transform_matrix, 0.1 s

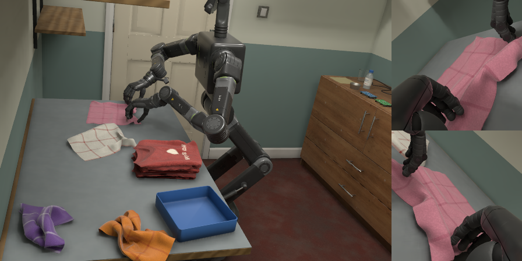R 397 -72 22, 27 15 -95, 83 47 31, 28, tips 15 26 124, 21 68 126, 4 69 126, -12 69 122, -28 71 109. L 403 117 22, 26 -15 -95, -83 47 -30, 27, tips 15 -26 125, 21 -68 126, 4 -68 125, -12 -69 121, -28 -71 109. Base. Camera 636 1921 784, -26 -88 -40, -96 23 13
right matrix: -0.496 0.825 0.271 0.397 0.868 0.472 0.154 -0.072 -0.001 0.311 -0.950 0.022; gripper: 0.028; thumb: 0.015 0.026 0.124; index: 0.021 0.068 0.126; middle: 0.004 0.069 0.126; ring: -0.012 0.069 0.122; little: -0.028 0.071 0.109
left matrix: -0.497 -0.827 0.262 0.403 -0.867 0.475 -0.149 0.117 -0.001 -0.301 -0.953 0.022; gripper: 0.027; thumb: 0.015 -0.026 0.125; index: 0.021 -0.068 0.126; middle: 0.004 -0.068 0.125; ring: -0.012 -0.069 0.121; little: -0.028 -0.071 0.109
base: 0.000 0.000 0.000

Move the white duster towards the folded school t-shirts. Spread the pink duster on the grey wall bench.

right matrix: -0.496 0.825 0.271 0.391 0.868 0.471 0.154 -0.074 0.000 0.312 -0.950 0.020; gripper: 0.029; thumb: 0.015 0.025 0.124; index: 0.021 0.069 0.126; middle: 0.004 0.069 0.125
left matrix: -0.497 -0.827 0.262 0.400 -0.868 0.474 -0.149 0.121 -0.001 -0.301 -0.953 0.020; gripper: 0.028; thumb: 0.015 -0.025 0.125
